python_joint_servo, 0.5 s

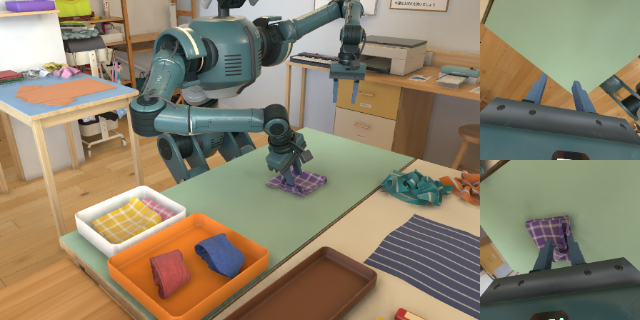R joints 68 53 -76 101 -84 70 42, 457 -167 54, -2 45 -89, 1 -89 -45, 29. L joints 129 51 -126 122 109 -75 0, 377 215 169, -1 0 -100, -87 -49 1, 49. Torso joints 291. Base. Camera 1028 -982 565, -62 66 -42, 73 69 -1
right.servo_j([1.184, 0.920, -1.334, 1.756, -1.464, 1.221, 0.726])
right.gripper.move(0.029)
left.servo_j([2.251, 0.891, -2.195, 2.121, 1.906, -1.314, -0.005])
left.gripper.move(0.049)
torso.move(0.291)
base.move(0.000, 0.000, 0.000)

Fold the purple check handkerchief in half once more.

right.servo_j([1.283, 0.849, -1.383, 1.782, -1.574, 1.366, 0.871])
